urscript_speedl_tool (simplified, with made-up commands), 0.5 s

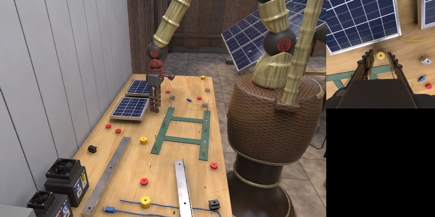R -36 549 1051, 0 100 0, 36 0 93, 45. Base. Camera 584, 0 47 88, 100 1 0

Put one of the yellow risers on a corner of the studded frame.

speedl(in_tool([0.000, 0.000, 0.017, 0.00, -0.01, 0.00]), a=5)
rq_move(224)
set_base([0.000, 0.000, 0.000])
